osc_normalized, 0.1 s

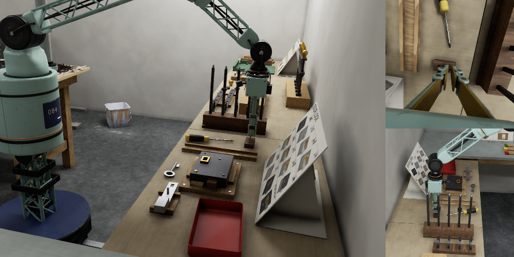R 1023 107 820, 0 0 -100, -1 100 0, 9. Base. Camera 1087 -1349 1362, -20 91 -35, 97 23 4

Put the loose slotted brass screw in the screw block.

[-0.001, 0.004, -0.015, 0.000, 0.000, 0.000, 1.00, 0.000, 0.000, 0.000]
